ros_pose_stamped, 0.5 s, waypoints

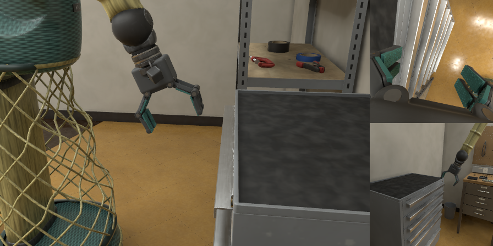R 644 -532 1011, 40 -1 -92, -92 0 -40, 111. Camera 768 -1290 1308, -13 92 -37, 99 13 0
pose: {position: {x: 0.6443, y: -0.5316, z: 1.0111}, orientation: {x: -0.693, y: 0.692, z: -0.147, w: 0.140}}
gripper: {position: 0.1114}

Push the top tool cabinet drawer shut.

pose: {position: {x: 0.6450, y: -0.5325, z: 1.0101}, orientation: {x: -0.693, y: 0.692, z: -0.147, w: 0.140}}
gripper: {position: 0.1120}
